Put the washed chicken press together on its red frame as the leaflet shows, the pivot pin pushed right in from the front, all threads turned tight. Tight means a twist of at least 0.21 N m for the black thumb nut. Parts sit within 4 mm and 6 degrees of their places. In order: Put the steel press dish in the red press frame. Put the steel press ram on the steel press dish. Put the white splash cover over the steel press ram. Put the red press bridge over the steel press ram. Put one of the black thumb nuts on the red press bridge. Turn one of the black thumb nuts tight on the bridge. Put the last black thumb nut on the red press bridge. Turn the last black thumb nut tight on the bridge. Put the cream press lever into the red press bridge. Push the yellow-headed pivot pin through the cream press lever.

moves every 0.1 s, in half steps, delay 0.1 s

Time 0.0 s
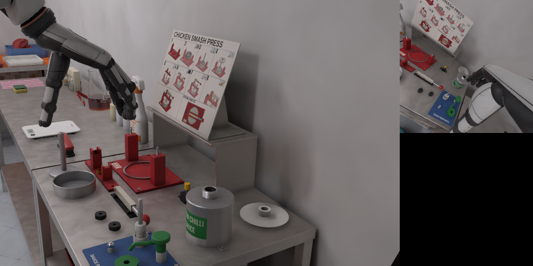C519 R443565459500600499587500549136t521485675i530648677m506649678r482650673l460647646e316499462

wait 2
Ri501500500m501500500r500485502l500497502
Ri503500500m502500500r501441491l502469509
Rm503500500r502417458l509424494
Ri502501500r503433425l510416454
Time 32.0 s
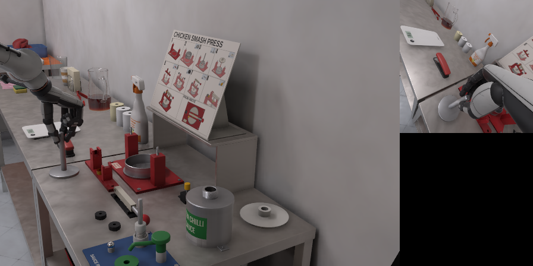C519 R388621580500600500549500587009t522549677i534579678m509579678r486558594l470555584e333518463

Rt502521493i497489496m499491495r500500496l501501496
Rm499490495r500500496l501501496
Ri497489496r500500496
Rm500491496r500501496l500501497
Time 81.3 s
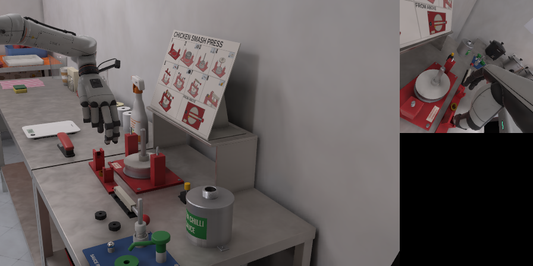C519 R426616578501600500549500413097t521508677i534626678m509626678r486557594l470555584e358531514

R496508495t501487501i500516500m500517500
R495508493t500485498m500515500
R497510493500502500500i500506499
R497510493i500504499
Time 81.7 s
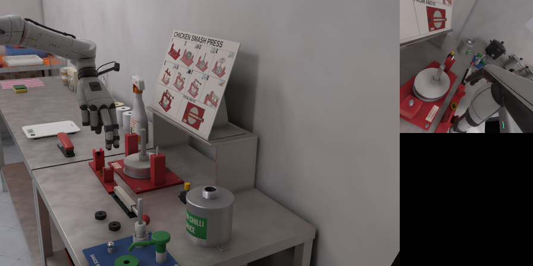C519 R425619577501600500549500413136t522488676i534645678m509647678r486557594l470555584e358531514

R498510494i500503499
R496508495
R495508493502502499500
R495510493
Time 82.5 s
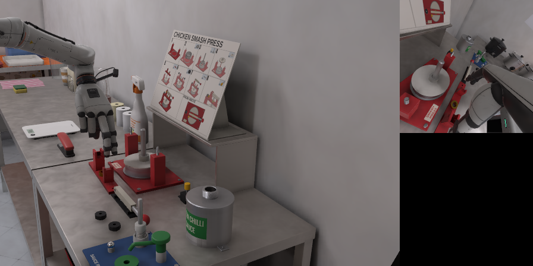C519 R424624576501600501548500412136t521484675i534649677m509649678r486557594l470555584e358531514

R497510493
R496508495
R496508495
R496506495500502500500
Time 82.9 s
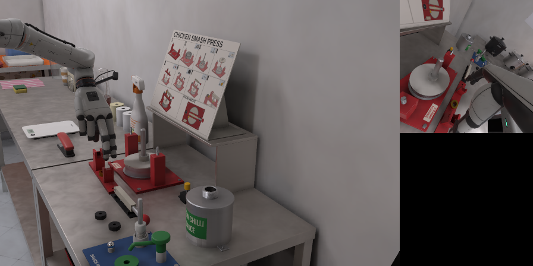C519 R423626575501600500547500412136t521484675i534649677m509649678r486557594l470555584e358531514

R498502494
R499500496
hold
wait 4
R501512497
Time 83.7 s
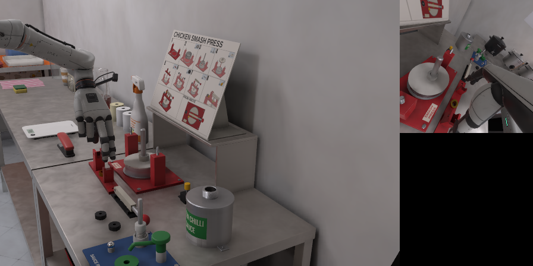C519 R423627575501600500546500411136t521484675i534649677m509649678r486557594l470555584e358531514

R501526497
R501532497
R499532496
R499528496
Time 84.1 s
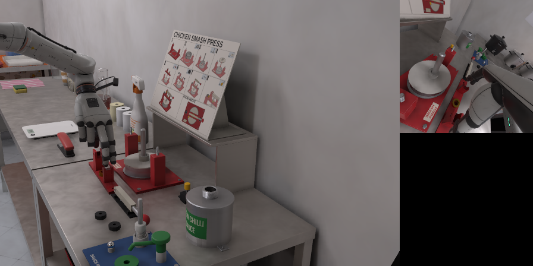C519 R423632575501600500546500411136t521484675i534649677m509649678r486557594l470555584e359532515

R499524498
R499520498
R499516498
R499508496
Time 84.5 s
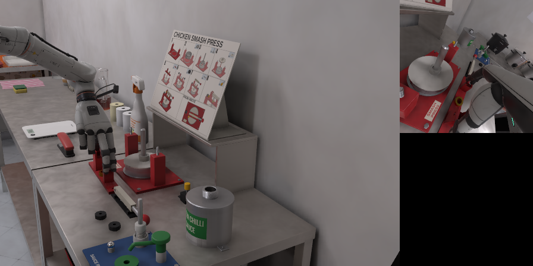C519 R423638575501600500546500411136t521484675i534649677m509649678r486557594l470555584e360533517

hold
Rt501501501
Rt500506502m500497500
Rt500502501m500495500
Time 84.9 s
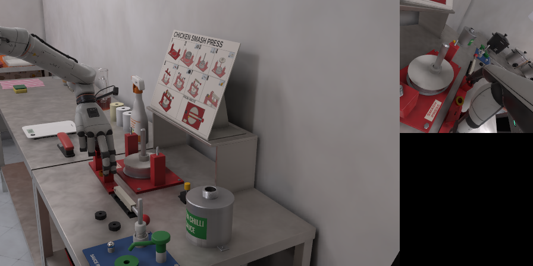C519 R423639574501600500546500411136t521482675i534650677m509649678r486557594l470555584e360533517

hold
Rt501508502i500496501m500498500
Rt501522506i499491503m500493501r500501497l501501497
Rt502534507i499486504m500487501r500500496l501501496
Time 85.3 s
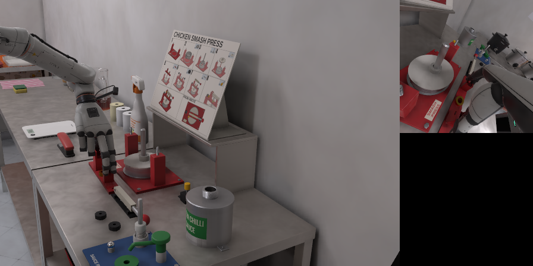C519 R423639574501600500547500412136t520481674i534650677m509647678r486557594l470555584e360533517

Rt502535507i499484505m500485501r500500496
R501502497498500501500t502533506i499482505m500483501r500500496l501501496
Ri499481505m500482501r500500496
Rr500501496l500501497
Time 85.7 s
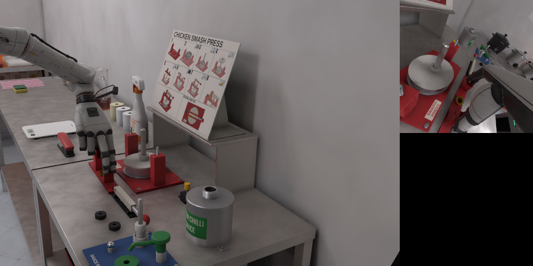C519 R423639575501600500547500412136t520487676i534648677m509645678r486557589l470557580e360533517

Rm500483501r500501496l500501497
R501500497
R501496497r500501496l500501497
R501490497
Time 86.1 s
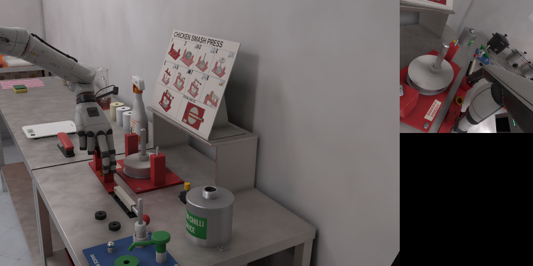C519 R423639574501600500547500412136t520487676i534648677m509645678r486558584l470558576e360533517

R499484498t501533505r500501497l500501497
R499482498
R499484498t500532505r499502498
R499486498
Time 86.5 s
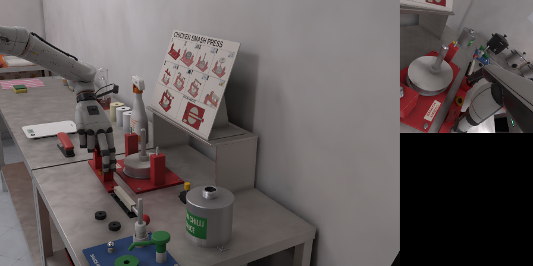C519 R423637574501600500547499412136t520488676i534647677m509645679r486559580l469559572e359533517

hold
hold
hold
hold
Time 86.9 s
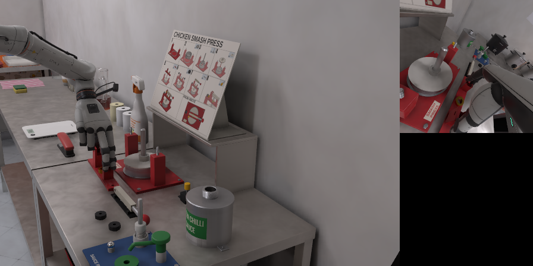C519 R423636575501600500547499412136t520488676i534647678m509645679r486560579l469559572e359533516

hold
R501474497
R504450499
R510426503
R517408506
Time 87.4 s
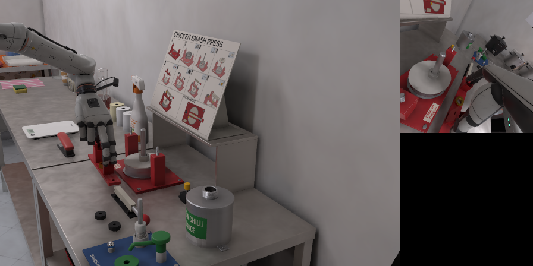C519 R424630575501600500547499412136t520488676i534647678m509645679r486560579l469559572e359532515

R527398509502498499500
R537398511
R546402514
R556410517499498498500
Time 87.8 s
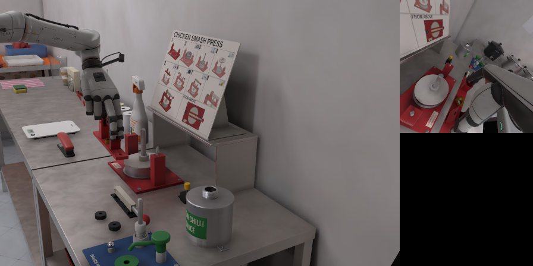C519 R431608577501600501547500412136t520488676i534647678m509645679r486560579l469559572e359531513

R567422517501496497500
R573438516503496497500
R573466516503496497500
R569492516503496497500t500530505
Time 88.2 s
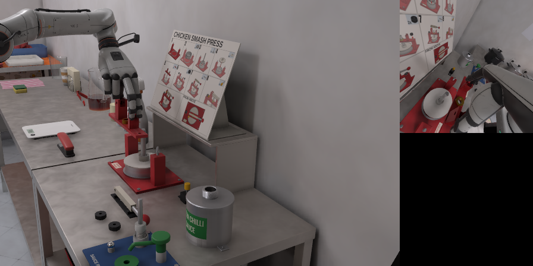C519 R445593581502600501549500413136t520488676i534647678m509645679r486560579l469559572e366537519

R552506512
R531506507500498496500
R514500503
R504498500
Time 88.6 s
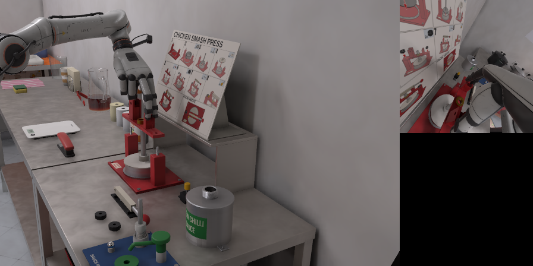C519 R455595584503600500551499414136t519487676i534647678m509644679r486560579l469559572e373545525

hold
R501496497502500499500
hold
R499494496502500499500
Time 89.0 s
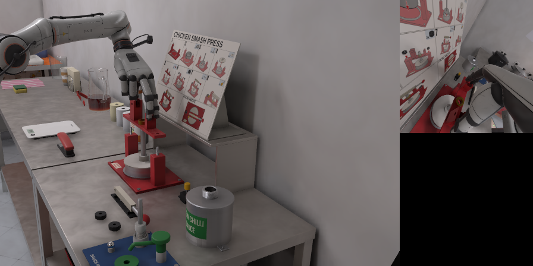C519 R456596584504600501551499414136t519487676i534647678m509644679r486560579l469559572e373545525

hold
hold
hold
R498502494501502497500
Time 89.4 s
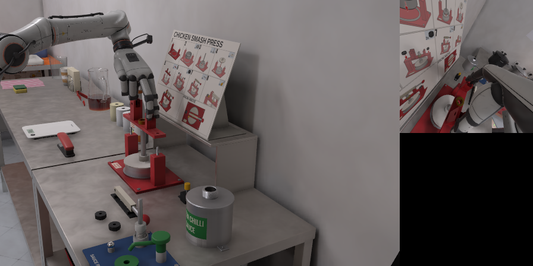C519 R456595584504600502551499414136t519487676i534647678m509644679r486560579l469559572e373545525

R496510491
R495514493501502497500
R499512496
R499514498
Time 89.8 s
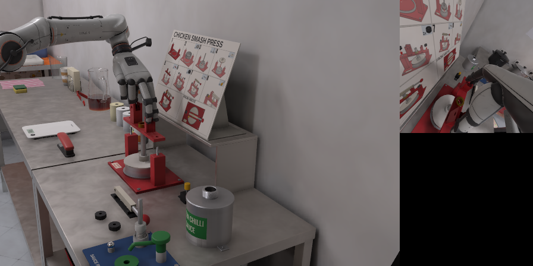C519 R456599584506600502550499413136t519487676i534647678m509644679r486560579l469559572e372543524

R500514496t502530505
R500512496
R499510496
R499508498
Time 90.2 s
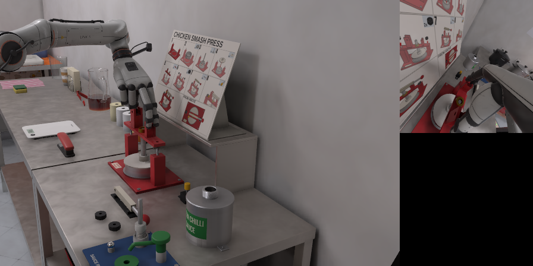C519 R456603584506600502550499413136t519487676i534647678m509644679r486560579l469559572e372543524

R499508496
R499512496
R499514496
R499516498
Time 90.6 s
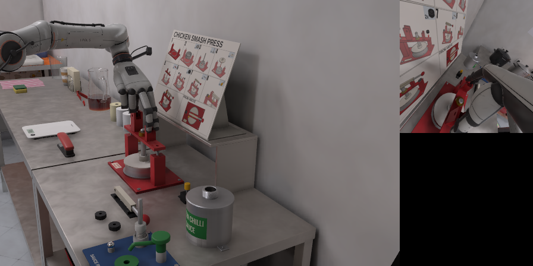C519 R456606584506600502550498413136t519487676i534647678m509644679r486560579l469559572e372543524

R499516496
R499514496
R499510496
hold
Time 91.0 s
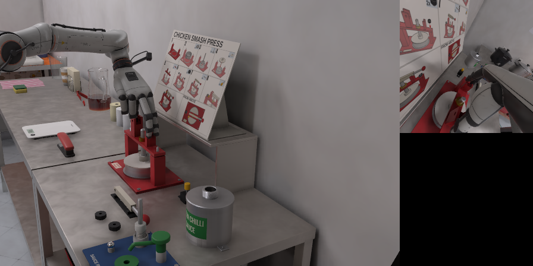C519 R456611584506600502550498413136t519487676i534647678m509644679r486560579l469559572e372543524

hold
hold
R499500498t501522504i499487503m500487500
Rt500507502i500496501m500496500
Rt500499500i500501500m500501500
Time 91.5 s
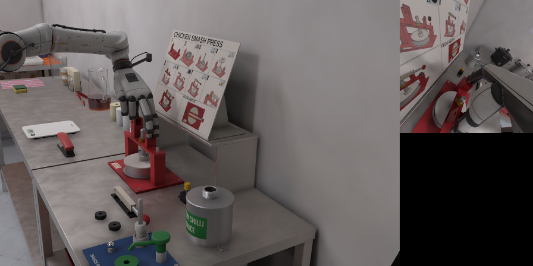C519 R456611584506600502550499413136t519487676i534646678m509645679r486560579l469559572e372543524

Rt500499500i500502500
Rt500499500m500501501
Rm500501500
hold
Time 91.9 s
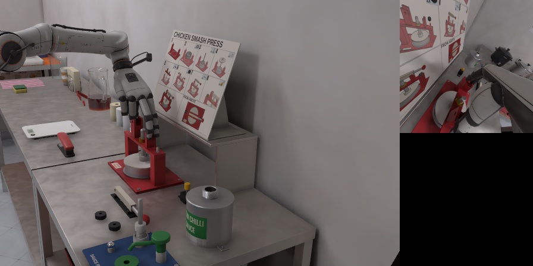C519 R456611584506600502550499413136t519484675i534649677m509647679r486560579l469559572e372543524

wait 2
Rr501500500l499500500
R499486496
R499464496
R499444492
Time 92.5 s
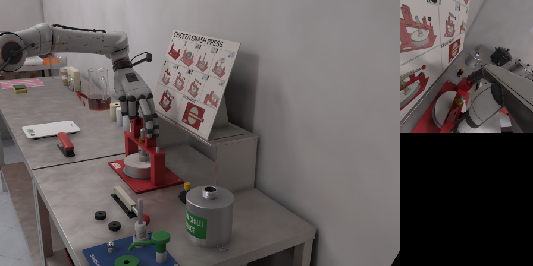C519 R456611584506600502550498413136t519484675i534648677m509647679r486560579l468559572e372543524

R498438484t501499500m500501500r499500504l501500503
R499448464t502511502i500494501m500496500r499497514l502496513
R497464437499500503500t502517502i500489501m500490500l502496512
R495484416t501513501i500491499m500490499
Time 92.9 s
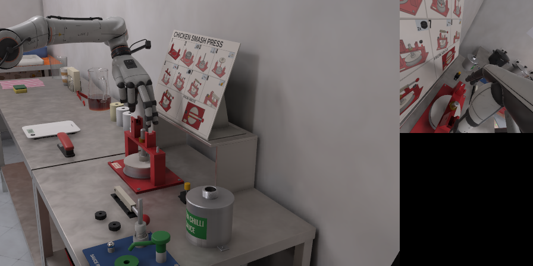C519 R456599580506600502550499413136t520485675i534644678m509647679r486559585l469557577e371540520

R495504410t500507500i500496498m500489499
R495520405498500501500i500494499m500489500
R493530402499500503500i500489500m500488500
R493538402t500502498i500488500m500488500
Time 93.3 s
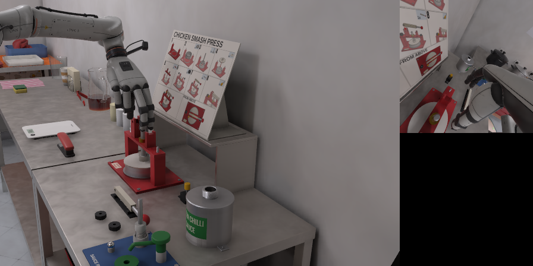C519 R455600561505600502550499413110t521501678i534633678m509632678r486557593l470555585e365529506

R495544401498500501500t500508500i500488500m500488500
R494546403496500501500t500512500i500488500m500488500
R493550406t500512500i500488500m500488500
R492554409t500511500i500488500m500488500
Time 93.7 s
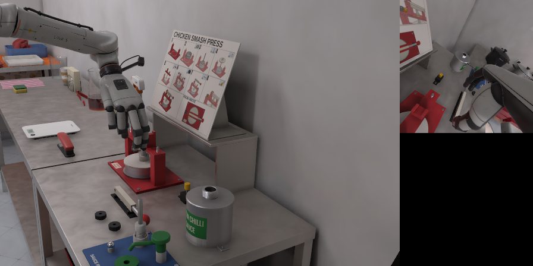C519 R453610540503600502551500414087t521508677i534616678m509615678r486557593l470555585e358523493

R492556409498500501500t500511500i500488500m500489500
R490556409t500511500i500495500m500495500
R492560409498502501500t500510500i500496500m500496500
R492560413t500505500i500499500m500499500
